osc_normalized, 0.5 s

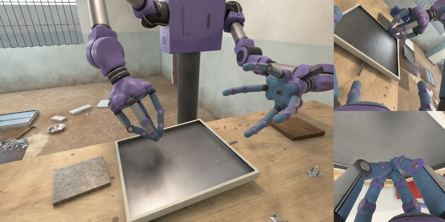R 678 -429 81, 46 36 -81, 7 90 44, 0, tips 0 -6 177, 15 0 181, 0 12 180, -15 0 181. L 725 -146 152, -3 -98 -17, -4 -17 98, 195, tips 0 110 179, 110 0 179, 0 -110 179, -110 0 179. Camera 1119 -536 374, -85 29 -44, 33 94 -3

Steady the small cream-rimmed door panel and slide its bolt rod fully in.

[0.076, 0.038, -0.090, 0.020, -0.049, 0.030, 1.00, 0.000, 0.000, 0.000, 0.000, 0.000, 0.000, 0.000, 0.000, 0.000, 0.000, 0.000, 0.000, 0.047, 0.044, -0.014, -0.141, 0.057, 0.078, -1.00, 0.000, 0.000, 0.000, 0.000, 0.000, 0.000, 0.000, 0.000, 0.000, 0.000, 0.000, 0.000]
